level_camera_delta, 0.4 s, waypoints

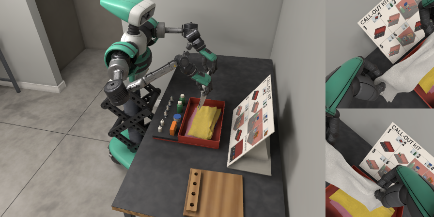R 168 773 1087, 3 100 9, 99 -2 -11, 0, tips 15 45 123, 22 56 126, 4 55 125, -13 50 122, -28 51 109. L 220 772 1263, 0 100 -9, -89 3 45, 0, tips 16 -43 122, 22 -57 125, 5 -56 124, -12 -52 121, -28 -54 109. Base. Camera 975, -3 63 78, 100 5 0

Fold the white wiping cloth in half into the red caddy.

R468509442500500500500t503520491i498484494m500493497r500500500l500500500 L467511443500500500500t501482491i498513495m500505498r500500500l500500500 B500500500
